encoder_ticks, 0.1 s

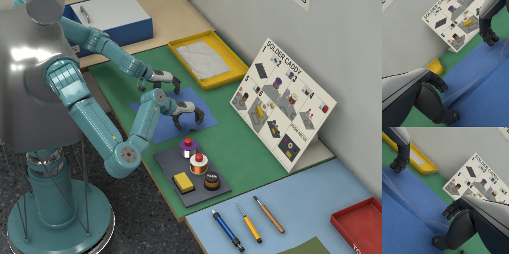R joints 26 57 -34 128 18 -71 57, 492 -282 21, 17 -1 -99, 98 -6 17, 54, tips 15 14 124, 21 83 125, 4 83 125. L joints 63 -2 -78 93 5 -93 77, 500 -92 21, 17 -1 -99, -98 5 -17, 57, tips 15 -11 124, 21 -83 125, 4 -84 125. Torso joints 239. Base. Camera -249 -1717 1475, 34 66 -67, 88 -47 0
2345,2692,1665,3500,2249,1245,2694,54,15,14,124,21,83,125,4,83,125,2760,2029,1155,3104,2110,986,2921,57,15,-11,124,21,-83,125,4,-84,125,239,0,0,2048

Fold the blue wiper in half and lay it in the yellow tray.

2356,2690,1663,3493,2270,1236,2685,46,15,17,125,21,78,125,4,79,125,2760,2028,1162,3097,2122,988,2914,47,15,-19,124,21,-78,125,4,-81,125,239,0,0,2048
